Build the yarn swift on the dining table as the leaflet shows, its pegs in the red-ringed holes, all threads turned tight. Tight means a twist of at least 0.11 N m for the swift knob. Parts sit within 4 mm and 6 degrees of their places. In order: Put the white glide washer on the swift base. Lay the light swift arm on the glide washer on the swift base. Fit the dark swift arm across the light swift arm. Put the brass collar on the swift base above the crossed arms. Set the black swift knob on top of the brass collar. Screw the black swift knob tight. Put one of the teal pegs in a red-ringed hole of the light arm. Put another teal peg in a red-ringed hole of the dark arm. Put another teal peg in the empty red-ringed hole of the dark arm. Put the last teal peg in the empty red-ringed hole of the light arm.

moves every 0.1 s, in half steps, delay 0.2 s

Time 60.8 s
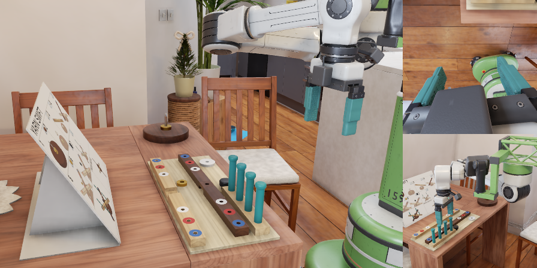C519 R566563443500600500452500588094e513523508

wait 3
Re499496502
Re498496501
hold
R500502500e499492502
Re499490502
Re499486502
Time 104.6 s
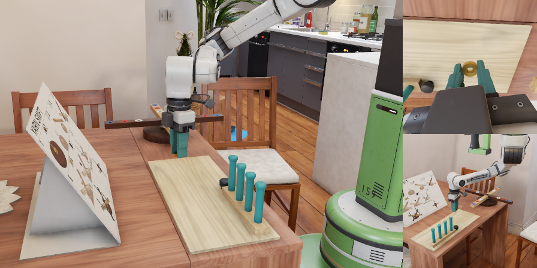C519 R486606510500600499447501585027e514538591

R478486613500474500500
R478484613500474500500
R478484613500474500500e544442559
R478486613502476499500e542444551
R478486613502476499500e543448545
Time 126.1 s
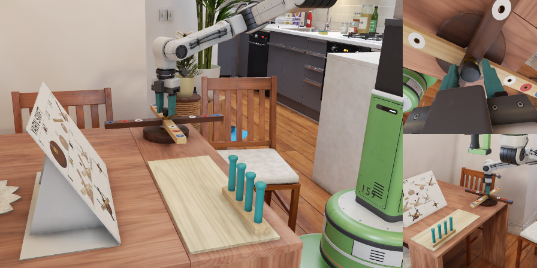C519 R469602598500600500412500548044e547518625

R500500500500384500500
R500500500500384500500
R500498500500384500500e484464500
R500498500500384500500
R502500501500384500500
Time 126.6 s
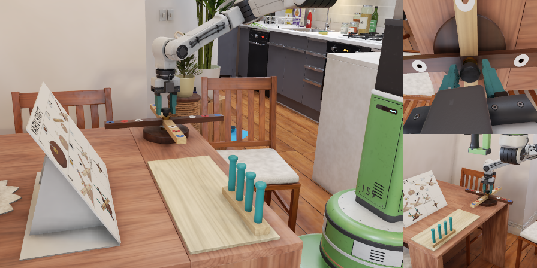C519 R469603598500600500414500448044e543509626

R500500500500384500500
R500498500500384500500e487472497
R500498500500382500500
R500500500500386500500
R500500500500422500500
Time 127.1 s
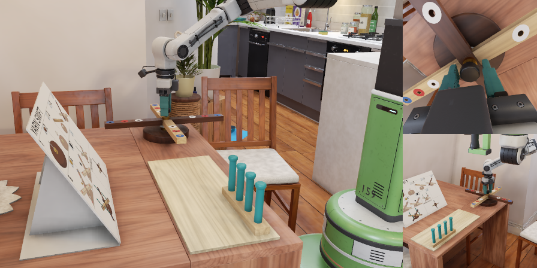C519 R469602598500600500502500400044e539502625

R500500500500466500500
hold
R500498500500500500480
hold
hold
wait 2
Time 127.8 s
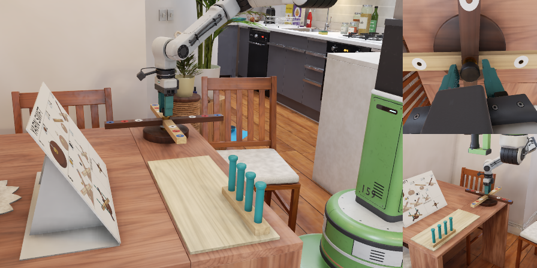C519 R469602598500600500546500411044e538499625

hold
hold
hold
R500500500500544500500e500504500
R500500500500586500500
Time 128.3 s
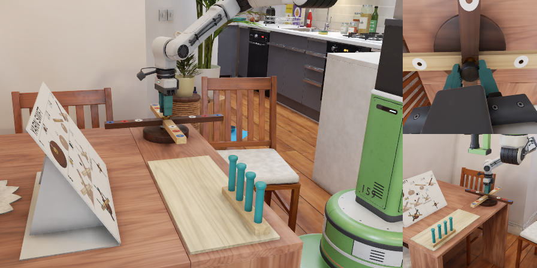C519 R469602598500600500546500411033e538499625

R500500500500606500500
R500500500500608500500
R500500500500610500500e513522503
R500500500500610500500
R500500500500610500500
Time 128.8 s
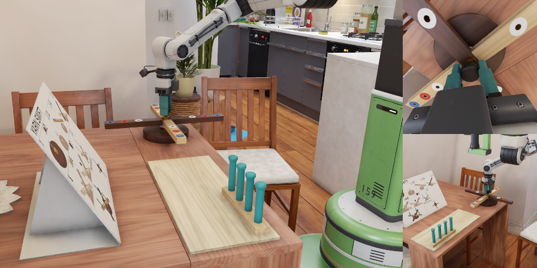C519 R469602598500600500470500405033e540503625

R500500500500610500500e508524500
R500500500500608500500
R500500500500608500500
R500500500500610500500
R500500500500610500500e514530498
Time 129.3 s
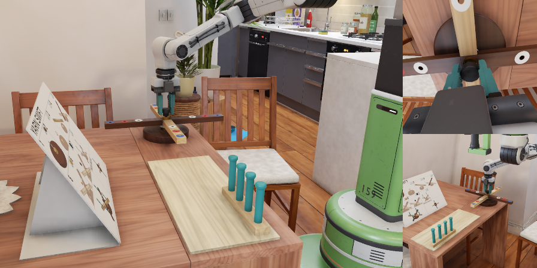C519 R469602598500600500404500472033e543509626

R500500500500608500500
R500500500500608500500
R500500500500610500500e511532495
R500500500500610500500
R500500500500608500500
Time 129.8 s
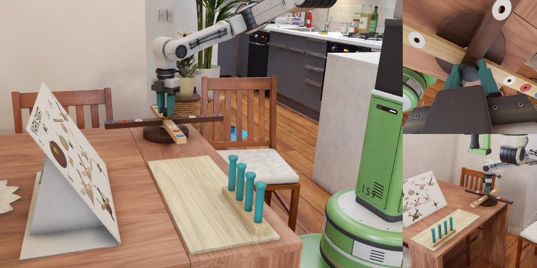C519 R469602598500600500423500564033e547518625

R500500500500608500500e512536491
R500500500500610500500
R500500500500610500500
R500500500500608500500e511538487
R500500500500608500500
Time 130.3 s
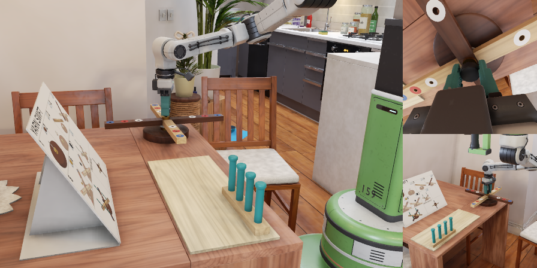C519 R469603598500600500511500599033e550527623

R500500500500610500500
R500500500500610500500e510540481
R500500500500608500500
R500500500500608500500
R500500500500610500500e506542474
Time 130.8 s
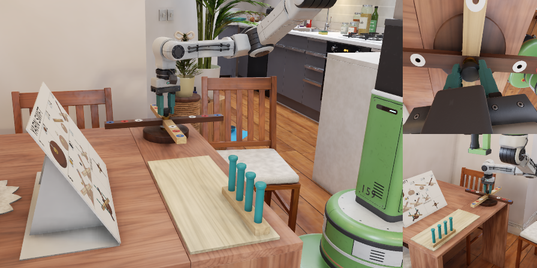C519 R469603598500600500589500546033e553538618

R500500500500610500500
R500500500500608500500e502540468
R500500500500608500500
R500500500500608500500e499540465
R500500500500602500500
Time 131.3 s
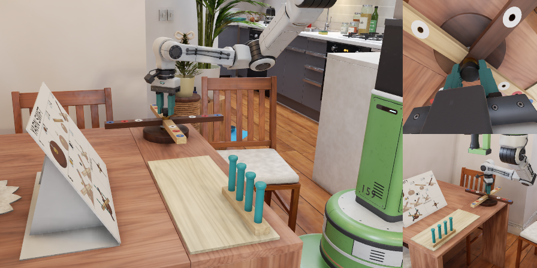C519 R469603598500600500588500452033e554549611

R500500500500566500500
hold
R500500500500504500500
hold
hold
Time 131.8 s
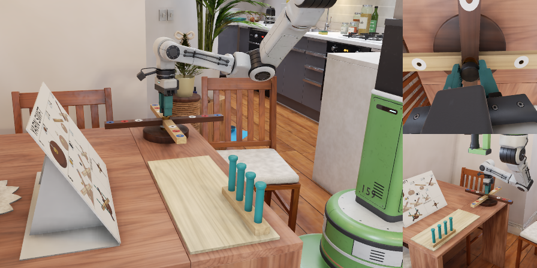C519 R469603598500600500546500411033e554557604

R500500500500500500511
hold
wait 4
R500500500500474500500
R500500500500430500500e501472527
R500498500500396500500
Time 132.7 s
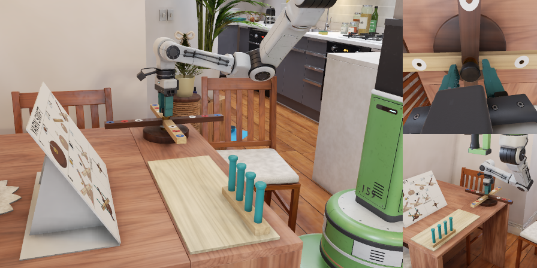C519 R469603598500600500546500411044e554557604

R502498499500386500500e500454541
R502500499500384500500
R501498502500384500500e497452536
R500498500500384500500
R500498500500384500500e494450531
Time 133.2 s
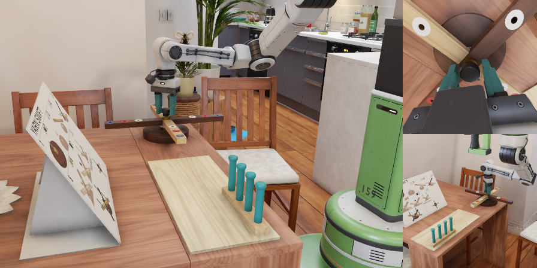C519 R469603598500600500597500476044e554548612

R500500500500384500500
R500500500500384500500e490450525
R499500498499384498500
R500498500499384498500
R500498500500384500500e490456517
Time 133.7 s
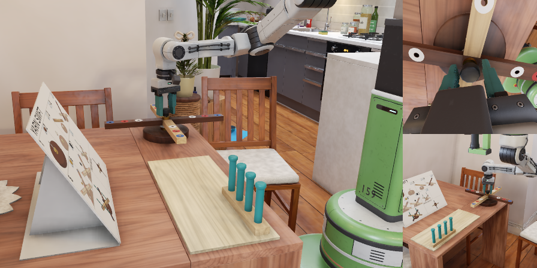C519 R469603598500600500570500572044e552535620

R502498499498384501500
R502500499500384500500
R500500500500384500500e486460510
R500498500500384500500
R500498500500384500500
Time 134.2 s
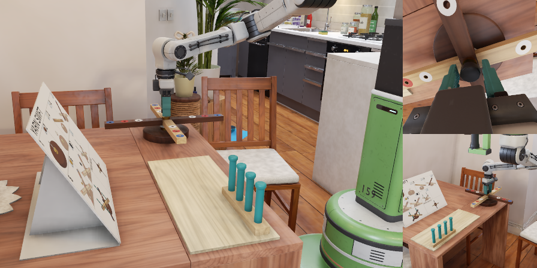C519 R470603598500600500473500596044e549524624

R500500500500384500500e485462506
R500498500500384500500
R500498500500384500500
R500500500500384500500
R500500500500384500500e484466500
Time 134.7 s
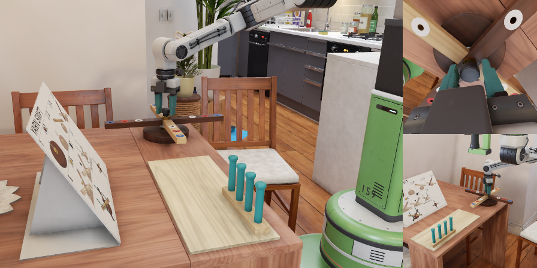C519 R469603598500600500403500525044e545514625

R500498500500384500500
R500498500500384500500
R502500499500384500500
R500498500500384500500e485470498
R500500500500384500500
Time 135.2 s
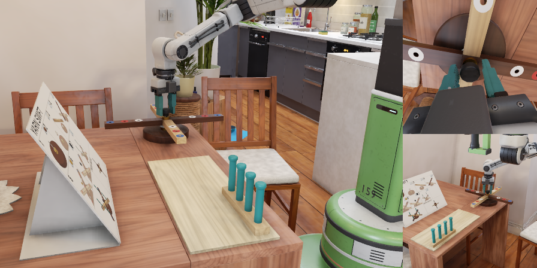C519 R469603598500600500430500429044e542506626

R500500500500384500500
R500500500500384500500e489474497
R500498500500408500500
R500498500500452500500
hold
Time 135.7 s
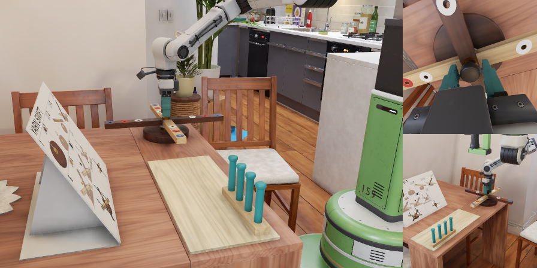C519 R469603598500600500527500404044e538500625

hold
R500500500500500500480
hold
hold
hold
hold
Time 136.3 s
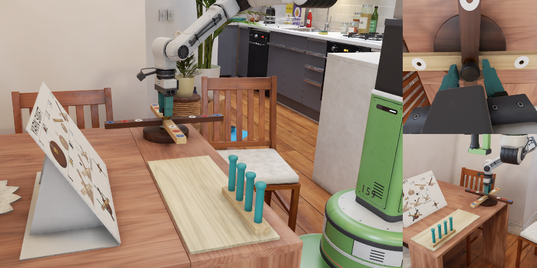C519 R469603598500600500547500412044e537498625

hold
hold
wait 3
R500500500500548500500
R500500500500594500500
R500500500500614500500e511522503
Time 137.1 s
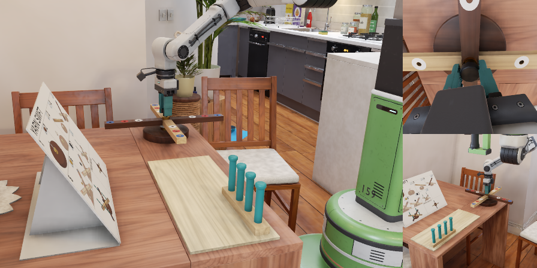C519 R469603598500600500544500410033e537498625

R502500499500616500500
R502500499500616500500
R502500499500616500500e513524503
R500500500500616500500
R500500500500616500500
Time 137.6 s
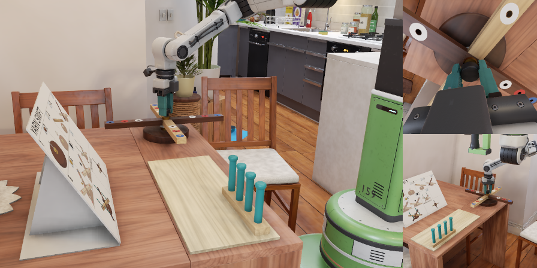C519 R469603598500600500446500416033e541505625

R500500500500616500500e515530500
R500500500500618500500
R499500498500618500500
R499500498500616500500e514534496
R499500498500616500500
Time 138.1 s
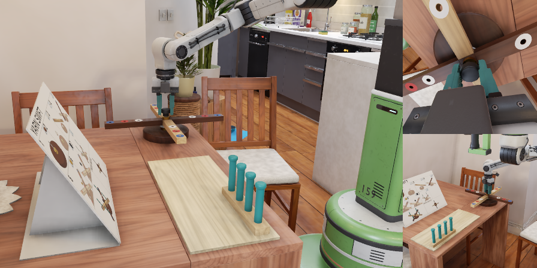C519 R469603598500600500400500505033e544512626

R499500498501616502500e515532496
R499500498501616502500
R500500500500616500500
R500500500500616500500e514538490
R498500501501616502500
